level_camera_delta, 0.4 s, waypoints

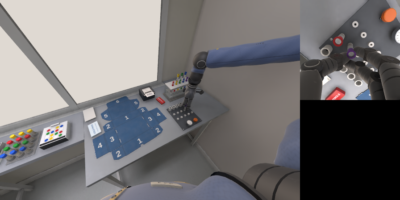R 281 589 542, 0 100 0, -31 0 -95, 0, tips 0 -11 174, 15 16 178, -15 -2 174. Base. Camera 668, 0 71 71, 100 0 0

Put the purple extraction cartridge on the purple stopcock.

R500475500500501500500t500512495i500482493m500494498 B500500500
